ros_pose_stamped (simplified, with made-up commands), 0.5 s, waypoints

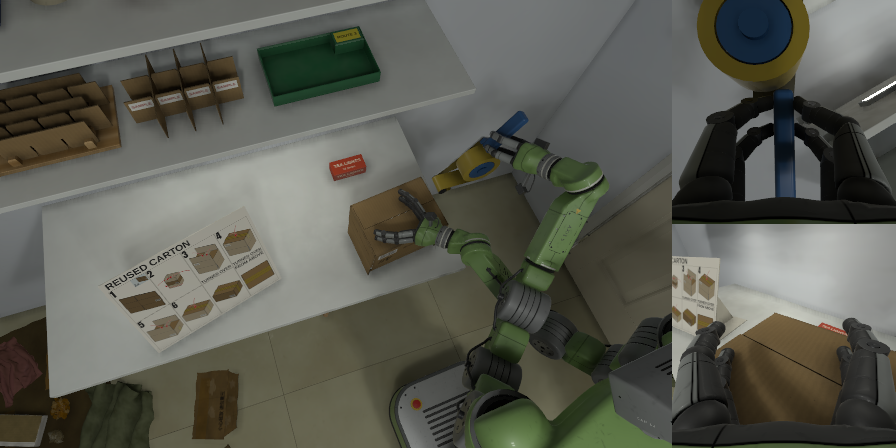R 649 124 214, 77 61 -21, 62 -78 0, 126, tips 18 -74 146, 18 74 147, -18 74 147, -18 -72 148. L 673 -161 400, 87 22 -43, 4 86 51, 15, tips 18 15 146, 18 -17 145, -18 -16 146, -18 16 147. Base. Camera 202 477 1335, 39 -16 -91, -36 -93 1
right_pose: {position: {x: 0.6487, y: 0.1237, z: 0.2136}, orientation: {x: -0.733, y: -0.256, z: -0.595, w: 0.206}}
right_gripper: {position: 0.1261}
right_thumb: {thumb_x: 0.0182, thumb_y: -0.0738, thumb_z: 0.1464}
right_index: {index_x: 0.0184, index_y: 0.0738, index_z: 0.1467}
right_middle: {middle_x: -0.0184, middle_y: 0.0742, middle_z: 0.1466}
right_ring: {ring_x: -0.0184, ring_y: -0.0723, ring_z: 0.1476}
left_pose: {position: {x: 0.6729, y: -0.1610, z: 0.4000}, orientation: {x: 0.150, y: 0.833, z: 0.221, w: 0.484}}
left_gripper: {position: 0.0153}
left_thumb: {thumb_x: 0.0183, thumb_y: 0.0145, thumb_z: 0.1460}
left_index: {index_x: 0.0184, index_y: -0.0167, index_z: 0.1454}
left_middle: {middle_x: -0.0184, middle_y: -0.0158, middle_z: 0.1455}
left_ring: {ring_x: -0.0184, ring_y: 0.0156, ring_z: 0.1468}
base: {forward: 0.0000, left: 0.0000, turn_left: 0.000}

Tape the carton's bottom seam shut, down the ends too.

right_pose: {position: {x: 0.6497, y: 0.1235, z: 0.2026}, orientation: {x: -0.738, y: -0.260, z: -0.588, w: 0.207}}
right_thumb: {thumb_x: 0.0182, thumb_y: -0.0744, thumb_z: 0.1465}
right_index: {index_x: 0.0184, index_y: 0.0736, index_z: 0.1467}
right_middle: {middle_x: -0.0184, middle_y: 0.0736, middle_z: 0.1467}
right_ring: {ring_x: -0.0184, ring_y: -0.0760, ring_z: 0.1454}
left_pose: {position: {x: 0.6699, y: -0.2044, z: 0.3358}, orientation: {x: 0.116, y: 0.836, z: 0.266, w: 0.465}}
left_gripper: {position: 0.0004}
left_thumb: {thumb_x: 0.0184, thumb_y: -0.0101, thumb_z: 0.1330}
left_index: {index_x: 0.0194, index_y: 0.0201, index_z: 0.1244}
left_middle: {middle_x: -0.0174, middle_y: 0.0182, middle_z: 0.1275}
left_ring: {ring_x: -0.0174, ring_y: -0.0183, ring_z: 0.1285}
base: {forward: 0.0000, left: 0.0002, turn_left: 0.000}
